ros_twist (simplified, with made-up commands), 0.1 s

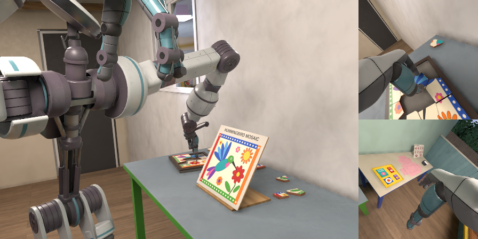R 648 -244 546, 0 0 -100, 100 0 0, 119, tips 21 -14 152, 30 130 154, 6 130 155. L -133 830 43, 9 10 -99, 78 -63 0, 18, tips 21 -32 153, 22 -86 154, 9 -55 82. Base. Camera 969 -515 538, -66 73 -16, 75 66 -6

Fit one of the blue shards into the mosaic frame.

right_twist: {linear: {x: 0.000, y: 0.000, z: 0.000}, angular: {x: 0.00, y: 0.00, z: 0.00}}
right_gripper: {position: 0.119}
right_thumb: {thumb_x: 0.000, thumb_y: 0.000, thumb_z: 0.000}
right_index: {index_x: 0.000, index_y: 0.000, index_z: 0.000}
right_middle: {middle_x: 0.000, middle_y: 0.000, middle_z: 0.000}
left_twist: {linear: {x: 0.004, y: -0.002, z: 0.009}, angular: {x: 0.00, y: 0.00, z: 0.00}}
left_gripper: {position: 0.028}
left_thumb: {thumb_x: 0.000, thumb_y: 0.030, thumb_z: -0.001}
left_index: {index_x: -0.003, index_y: -0.019, index_z: -0.002}
left_middle: {middle_x: 0.000, middle_y: -0.005, middle_z: 0.016}
cmd_vel: {linear: {x: 0.000, y: 0.000}, angular: {z: 0.00}}
